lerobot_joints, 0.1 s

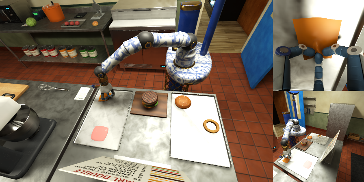R joints 53 65 -12 57 12 57 140, 384 -537 2, 2 -4 -100, -91 42 -3, 9, tips 0 -17 130, 16 9 129, 1 0 129. Torso joints 577. Base. Camera 924 -136 755, -62 -20 -75, -19 98 -10
{"j1.pos": 53.3, "j2.pos": 65.1, "j3.pos": -11.7, "j4.pos": 56.6, "j5.pos": 12.2, "j6.pos": 56.8, "j7.pos": 140.1, "grip.pos": 6, "thumb_x.pos": 0.0, "thumb_y.pos": -17.5, "thumb_z.pos": 129.5, "index_x.pos": 16.5, "index_y.pos": 8.8, "index_z.pos": 128.8, "middle_x.pos": 1.0, "middle_y.pos": -0.2, "middle_z.pos": 128.9, "t1.pos": 576.9, "forward.pos": 0.0, "left.pos": 0.0, "turn_left.pos": 0.0}

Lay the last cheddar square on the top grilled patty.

{"j1.pos": 52.8, "j2.pos": 63.4, "j3.pos": -12.2, "j4.pos": 58.2, "j5.pos": 12.0, "j6.pos": 56.1, "j7.pos": 140.1, "grip.pos": 4, "thumb_x.pos": 0.0, "thumb_y.pos": -11.9, "thumb_z.pos": 128.4, "index_x.pos": 10.1, "index_y.pos": 6.0, "index_z.pos": 126.7, "middle_x.pos": 7.7, "middle_y.pos": -4.7, "middle_z.pos": 123.7, "t1.pos": 577.0, "forward.pos": 0.0, "left.pos": 0.0, "turn_left.pos": 0.0}
